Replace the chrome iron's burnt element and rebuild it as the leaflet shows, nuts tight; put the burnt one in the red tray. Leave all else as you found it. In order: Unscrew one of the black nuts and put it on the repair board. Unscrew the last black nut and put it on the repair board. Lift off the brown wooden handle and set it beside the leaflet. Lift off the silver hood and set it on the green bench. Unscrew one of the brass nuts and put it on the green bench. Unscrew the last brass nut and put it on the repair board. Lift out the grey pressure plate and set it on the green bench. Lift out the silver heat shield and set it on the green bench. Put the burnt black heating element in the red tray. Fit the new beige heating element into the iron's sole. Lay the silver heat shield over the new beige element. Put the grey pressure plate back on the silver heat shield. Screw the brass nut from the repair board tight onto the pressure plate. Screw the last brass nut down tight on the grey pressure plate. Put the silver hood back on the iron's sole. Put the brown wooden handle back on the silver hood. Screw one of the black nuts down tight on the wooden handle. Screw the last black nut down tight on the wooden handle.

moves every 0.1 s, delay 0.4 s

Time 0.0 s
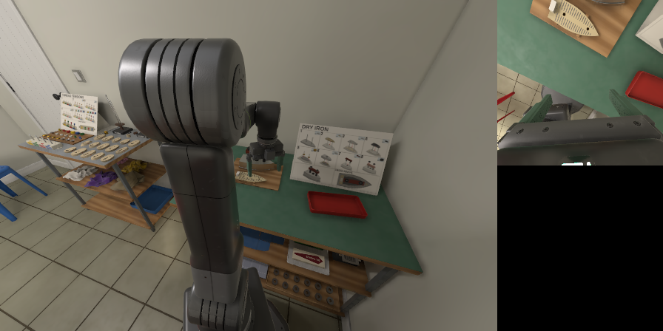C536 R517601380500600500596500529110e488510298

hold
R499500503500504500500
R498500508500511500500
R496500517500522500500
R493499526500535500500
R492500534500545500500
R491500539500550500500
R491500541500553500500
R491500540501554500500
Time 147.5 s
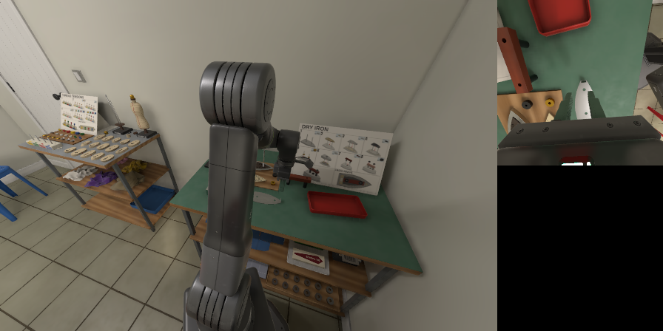C536 R538625387500600500473500404029e498516321

R474495557500500500540
R474499557500500500540
R474501556501500500540
R475503555501500500540
R477513550501500501525
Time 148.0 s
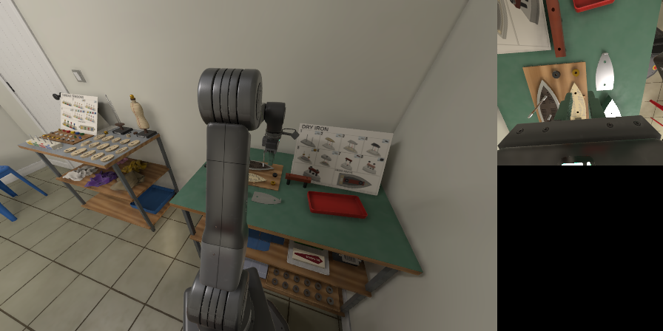C536 R526610413500600500473500404029e495519330

R480525543
R486536529501500500500
R492542515
R497535505
R499522501
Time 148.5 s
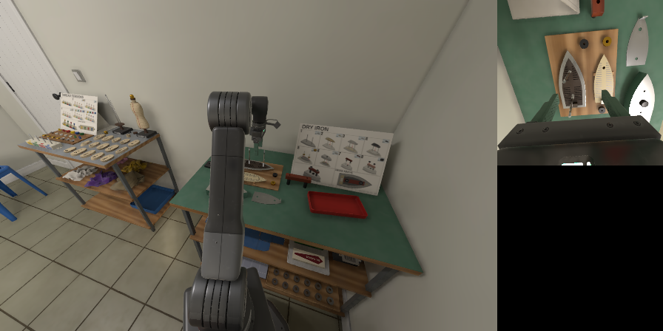C536 R513614442500600500473500404082e491533353

R500509499
R500502498
hold
hold
R499507499
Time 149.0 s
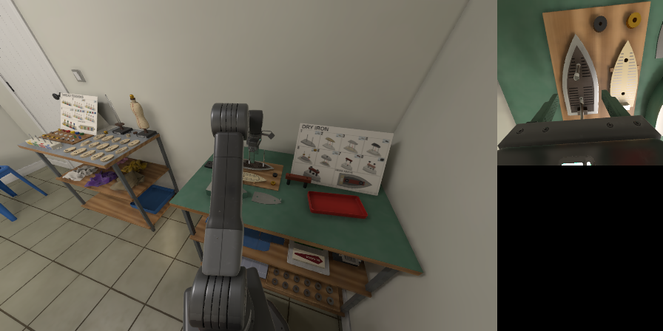C536 R510631449500600500473500404082e489543363

R499514499
R500518499
R500518499
R500517499
R499513499
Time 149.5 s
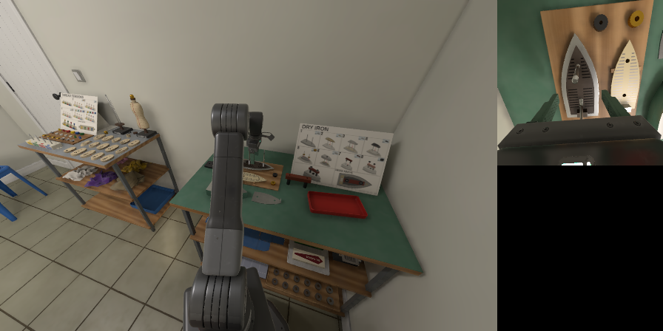C536 R510634449500600500473500404082e489543363

R499506499
hold
R500499498
R500499498500500500460
R500499499500500500460
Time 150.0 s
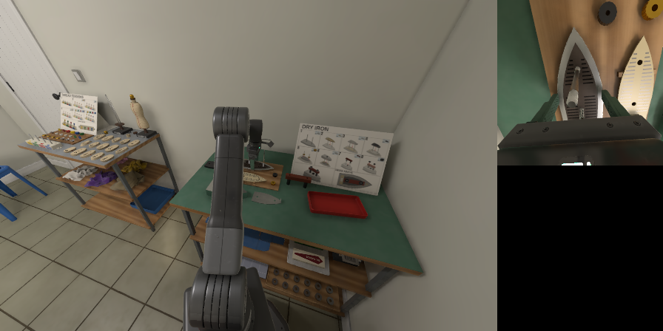C536 R510643449500600500473500404082e490546366

R499499500500500500460
R499499499
R500499499500500500460
R500499499500500500490
R499499499500500500490
R499499499500500500490
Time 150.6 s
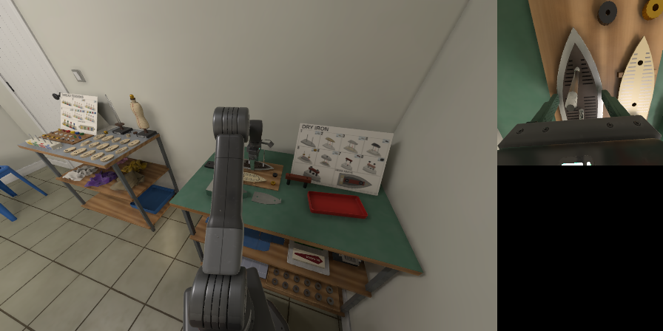C536 R510643449500600500473500404078e490546366

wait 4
R500491499
R500482499
R499471499
R499464499
R499461499
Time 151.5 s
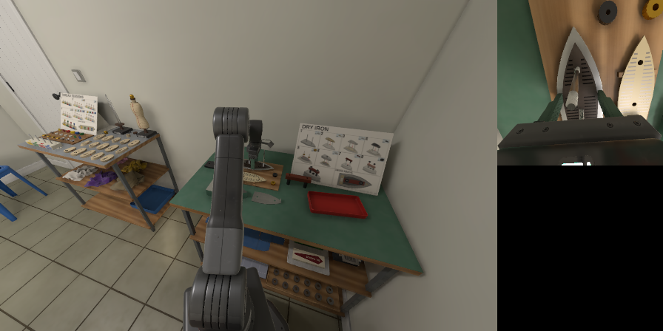C536 R510643449500600500473500404066e490546366

R500461499
R500462499
R500461499
R500461498
R501464497
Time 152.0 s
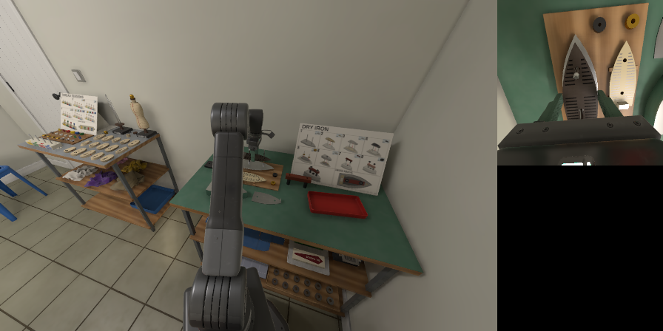C536 R510628449500600500473500404066e489542362

R509474491
R519486483500499500500
R532494472500498500500
R542497464500498500500
R547498460500498500500
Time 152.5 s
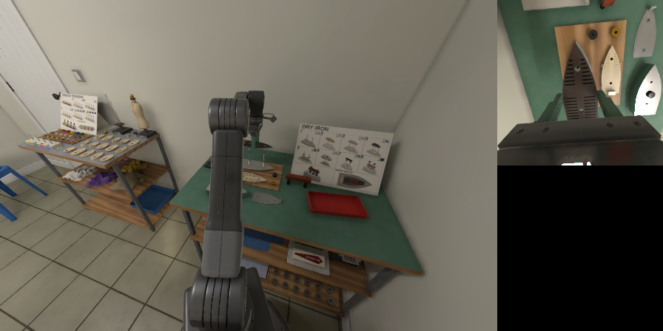C536 R510607448500600500473500404066e490538358

R547499459500498500500
R547499459500498499500
R547499459500498499500
R547499459500497500500
R548499459
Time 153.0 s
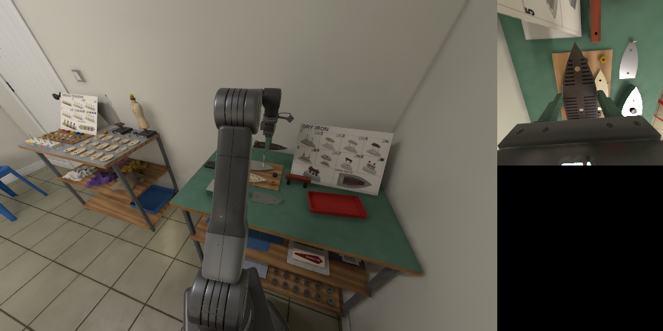C536 R529604433499600500476500403066e497530347

R548498459499498499500
R547498459499498499500
R547500459500498500500
R547504459500497500500
R546511461
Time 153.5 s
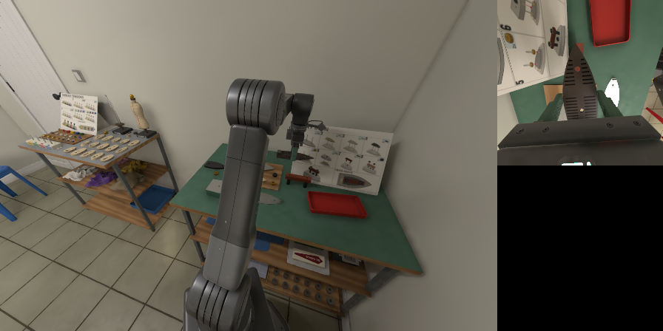C536 R556604412499600501480501402066e507524335

R543521464500498499500
R536534469
R528545475499499499500
R518550483
R510548491500499500500
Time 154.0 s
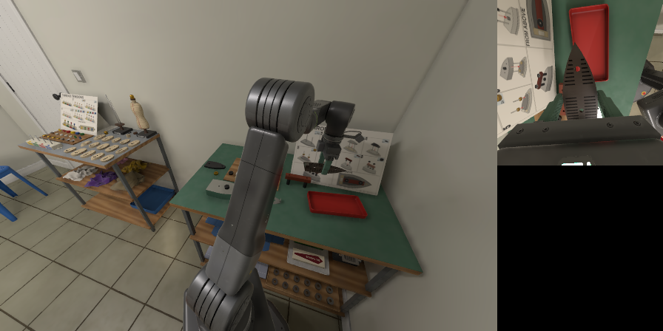C536 R582606390499600501484500401066e517523328

R504536496
R500522498
R499509499
hold
hold
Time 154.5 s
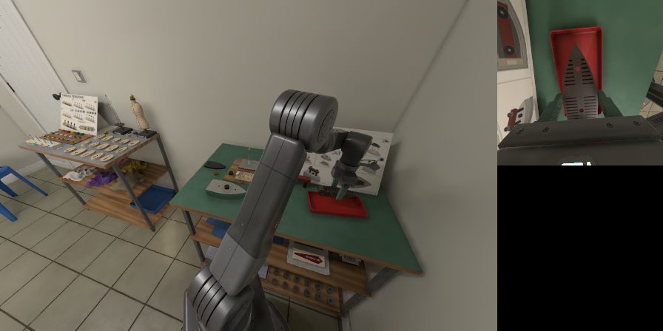C536 R596630379500600500487500401066e529529331

hold
R500506499
R501515499500501500500
R501520499
R501520499
R500517499
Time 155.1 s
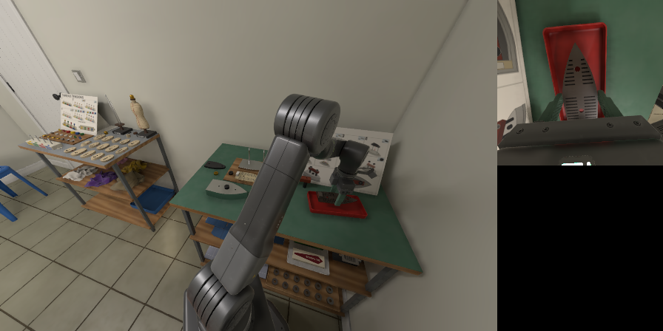C536 R596636378500600500487500401066e530531332

R499512499
hold
hold
hold
hold
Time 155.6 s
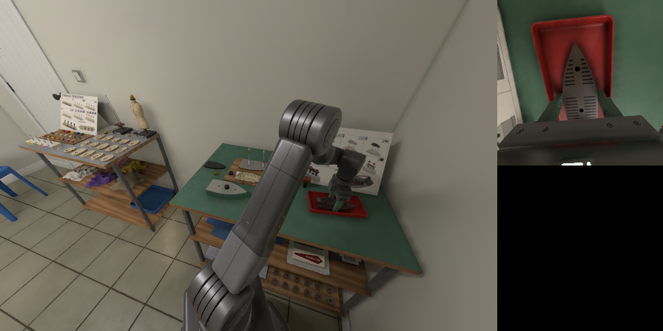C536 R597646378499600500486500401066e534535336

R500500500500500500510
hold
R499500499
hold
hold
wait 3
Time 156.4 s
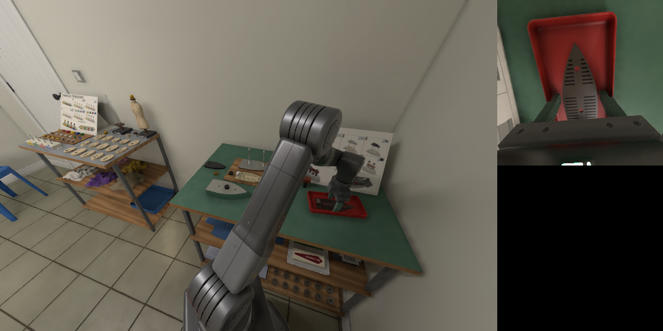C536 R597648378500600500486500401076e534535336

R499492499
R499482500
R497466501
R491455503
R478455509500501500500
R465464516500502500500
R453478522500502500500
R446491526500502500500
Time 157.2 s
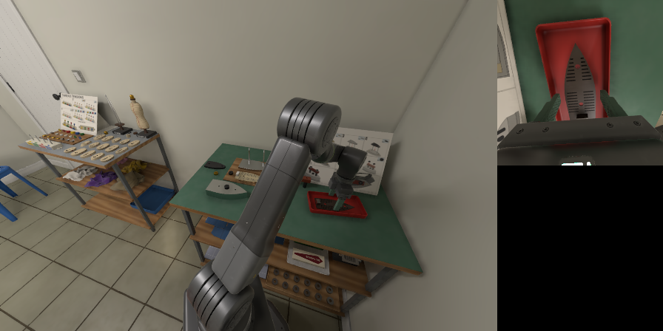C536 R596640378500600500486500401076e532532333

R443498527500502500500
R443499527500502500500
R442499526500502500500
R442499526501502501510
R443499526501502501500
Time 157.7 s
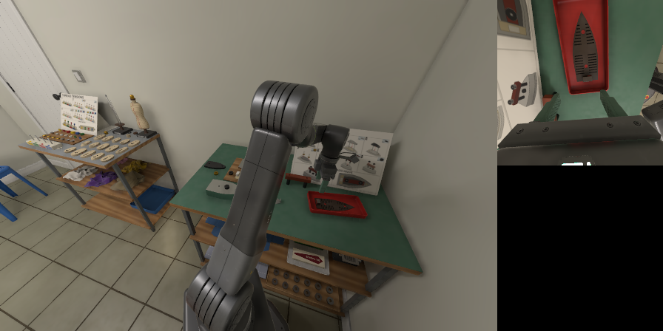C536 R576624388500600500483500401076e517524330

R443500526500503500500
R443500526500503500500
R443499526501502501500
R443500526501502501500
R444503526500502501500
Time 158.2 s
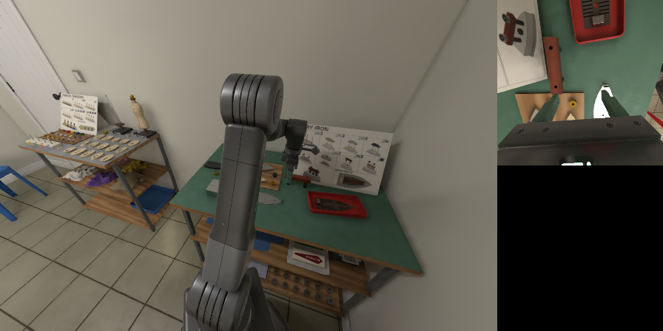C536 R545624402500600500479500402086e503521332

R451512523500502500500
R461520518
R476521510501501501500
R490517503
R498509500
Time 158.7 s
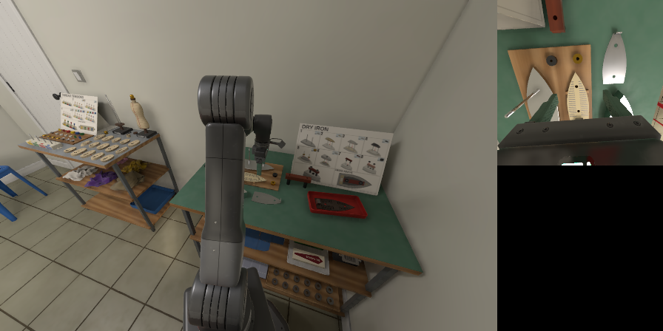C536 R514625417500600500474500403086e490523338

R500502499
hold
hold
R500506499
R500513499
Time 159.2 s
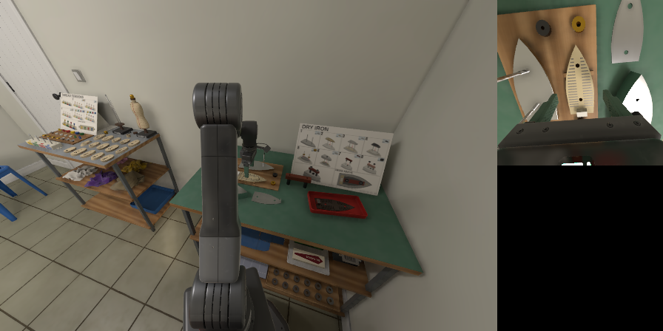C536 R502634422500600500473500404086e486527345

R500517499
R500517499
R500515499500501499500
R500512499
R500507499500500500500
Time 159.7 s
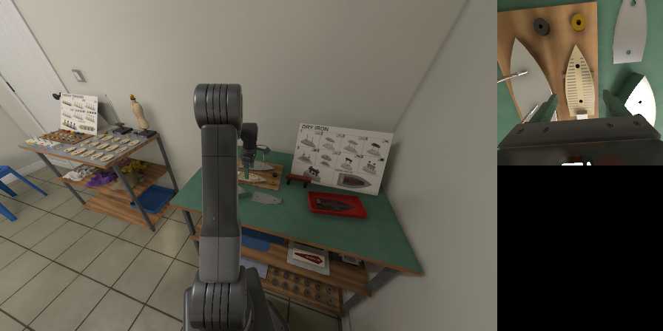C536 R502637422500600500473500404086e486528346

hold
hold
R500499499500500500460
R500499499500500500460
R499499499500500500460
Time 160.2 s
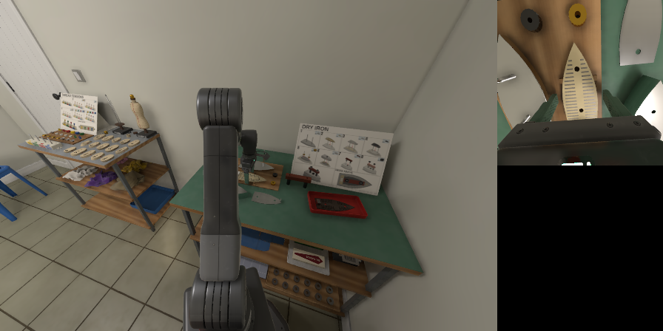C536 R502645422500600500472500404086e486530350

R499499499500500500460
R500499499501500500490
R500499499501500500490
R500499499500500500490
hold
hold
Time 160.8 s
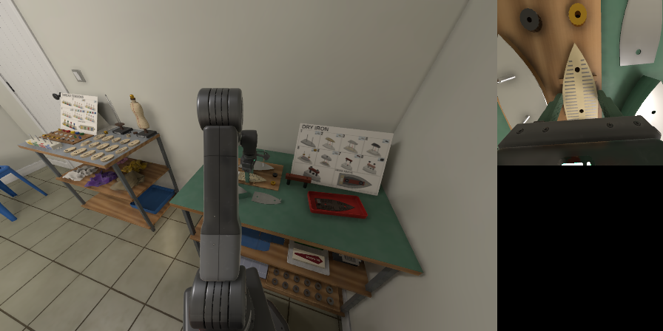C536 R502645422500600500472500404066e486531350

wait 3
R499493499
R500484499
R500470500
R500459501
R501449504
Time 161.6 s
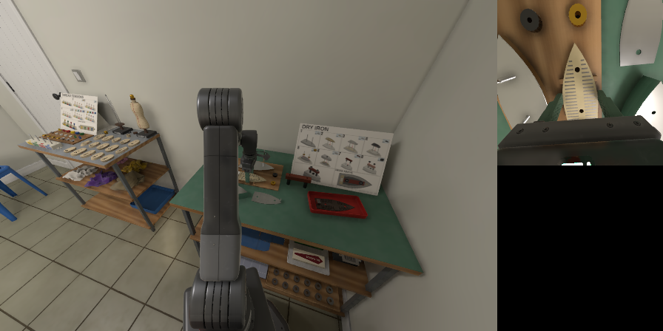C536 R503645422500600500472500404066e486530350

R502445508
R504448515
R507456523
R510471534
R512487541
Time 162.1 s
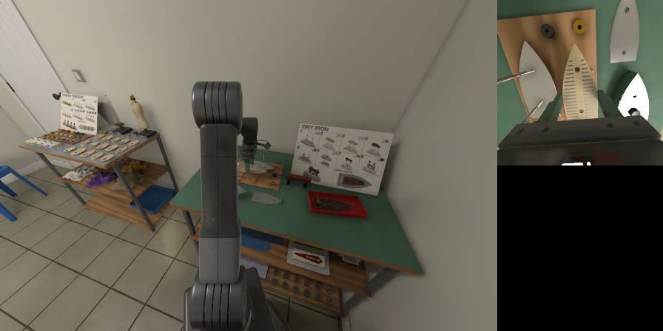C536 R503627423500600500472500404066e486525342

R512502540
R510510533
R506513520
R502512508
R500507501
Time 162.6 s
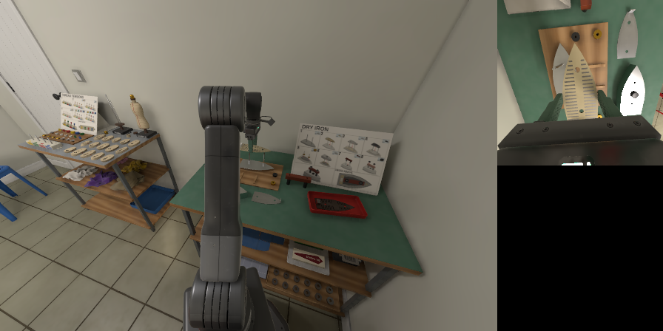C536 R507607439500600500472500404066e488531350

hold
hold
hold
R499503499
R499507499
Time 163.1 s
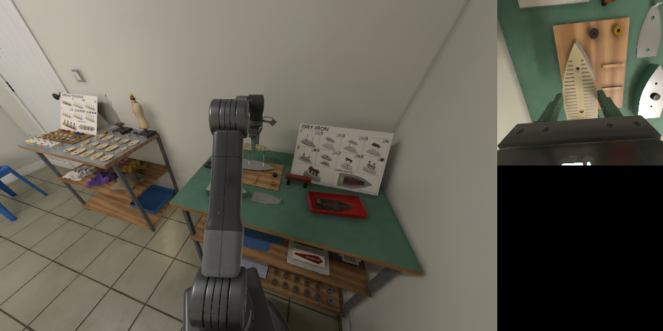C536 R510614449500600500472500404066e489539359

R499508498
R499507498
R499504499
hold
R500499499
hold
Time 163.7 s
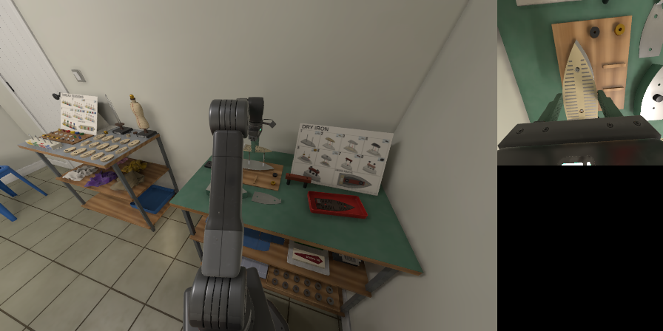C536 R510616449500600500472500404066e489539360

R500500499
R499505499
R499513499
R499522499
R500528499
R500529499
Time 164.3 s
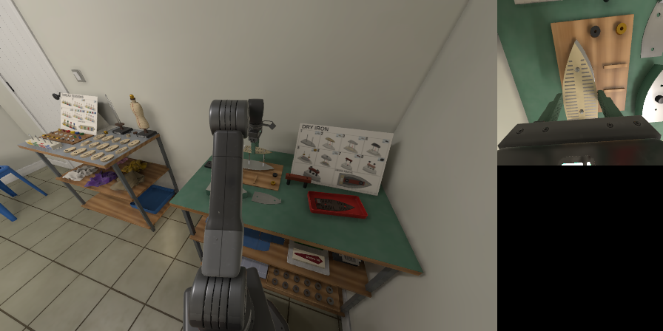C536 R510618449500600500472500404066e489540360

R500526499
R499520498
R499515499
R499513499
R500513499
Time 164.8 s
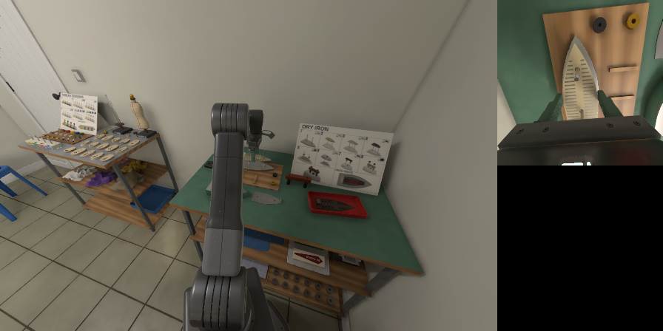C536 R510632449500600500472500404066e490543363

R500512499
R500510499
R499505499
hold
hold
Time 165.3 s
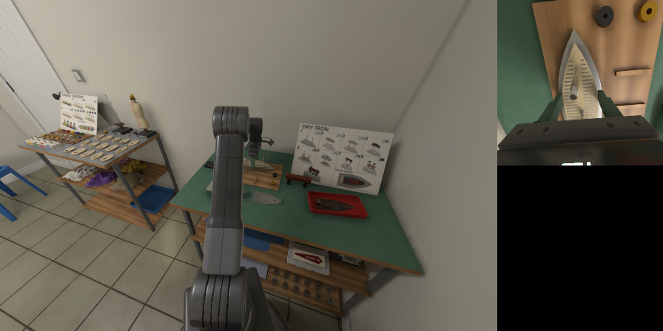C536 R510641449500600500472500404066e490545366

R499500498500500500517
hold
hold
R500500499
hold
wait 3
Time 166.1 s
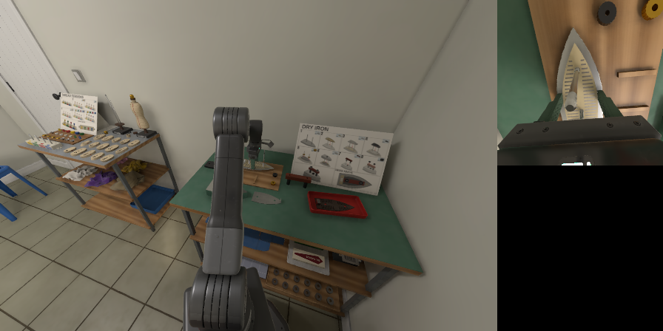C536 R510643449500600500472500404075e490546366

R500493499
R500483499
R499466499
R500453498
R503447491
R507448481
R513459467
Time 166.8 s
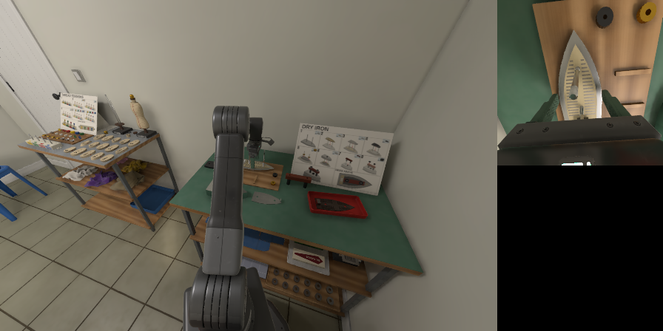C536 R510638449500600500472500404083e490545365

R519474454500499500500
R523488446
R524496443500500500460
R525499443499500500460
R525500443499500500460
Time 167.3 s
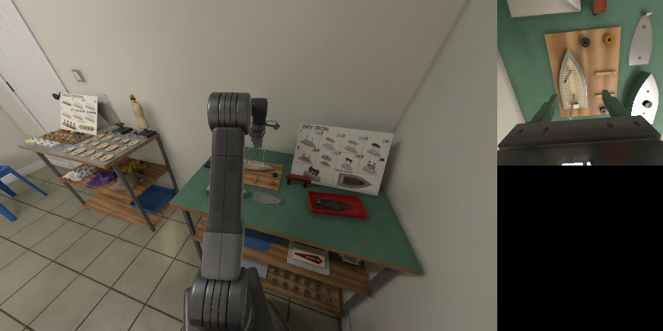C536 R515614438500600500472500404083e491534353

R524505443
R523510444500500500460
R522521448
R519531454
R514540467
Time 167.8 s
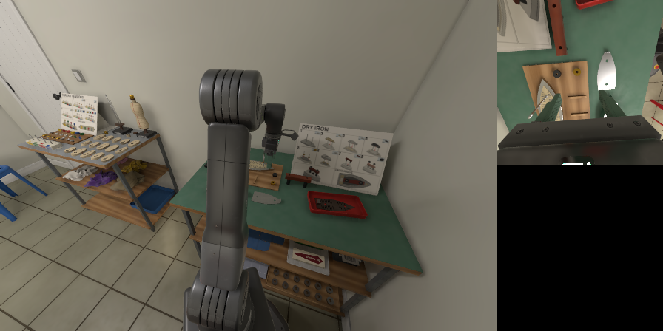C536 R528612408499600501473500404062e495519331

R508543480
R503534490
R501521496
R500509499
hold
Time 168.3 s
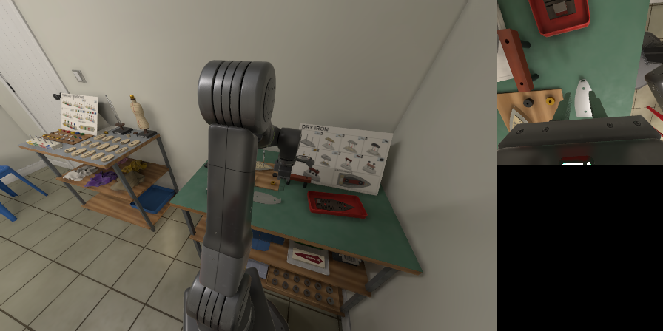C536 R541629381499600501473500404033e501516317

R499499499
hold
R499500499
R499506499
R500513499500500499500
R500517499
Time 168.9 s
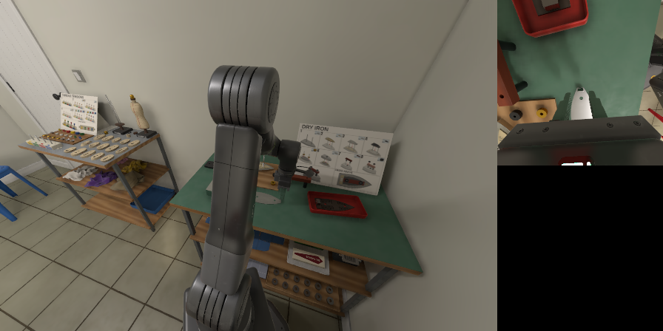C536 R539637383499600500473500404033e501517325

R499517499
R499515499
R499512499
R499507499
hold
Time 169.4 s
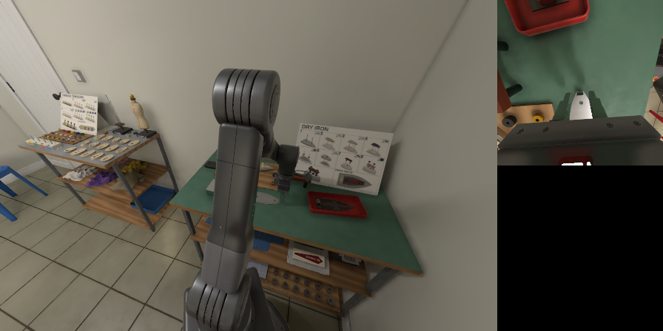C536 R539643383500600500473500404033e502519328

R500499500500500500500
R500499500500500500467
hold
hold
hold
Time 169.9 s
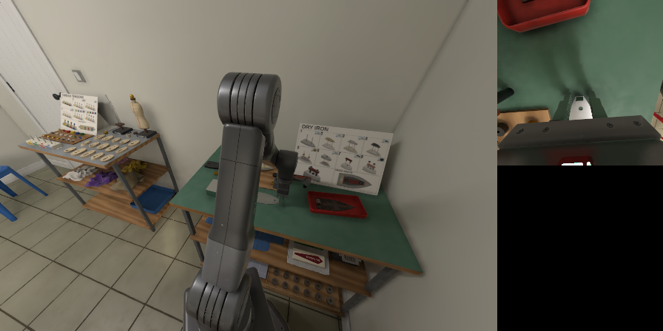C536 R539648383500600500473500404033e503521331

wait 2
R499492499
R499483499
R499468500
R499455501
R498446506
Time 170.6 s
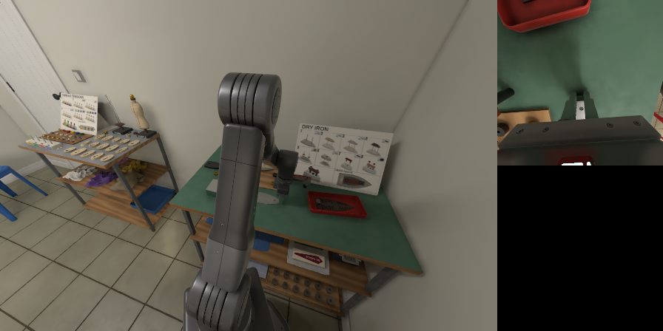C536 R539648383500600500473500404013e503521331

R497444513
R496448524
R494455535
R492467546
R491478554
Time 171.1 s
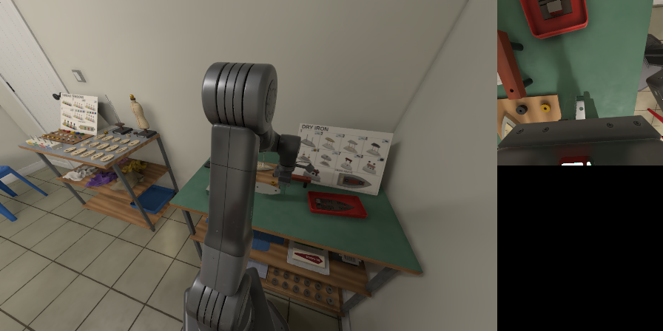C536 R539628384501600500473500404013e499516321

R491489557
R490496558
R490499559
R490500557
R491505550
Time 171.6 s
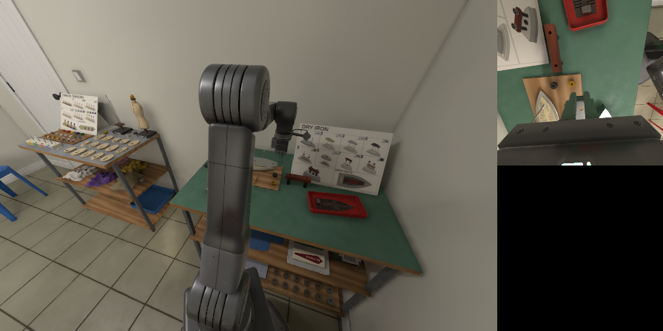C536 R536607405500600500473500404013e497518327

R493510539
R496512523
R498512509
R499507501
hold
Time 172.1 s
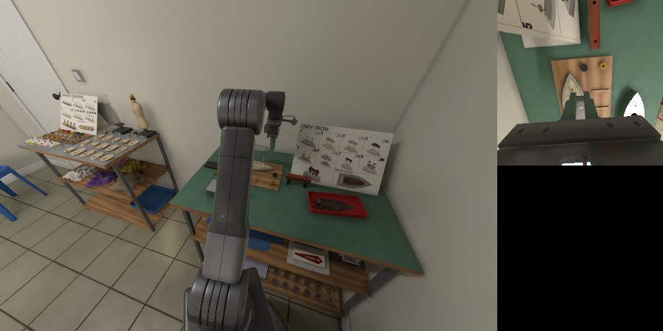C536 R531607436500600499473499404013e498533351

hold
hold
R500502499
R500506499
R500509499
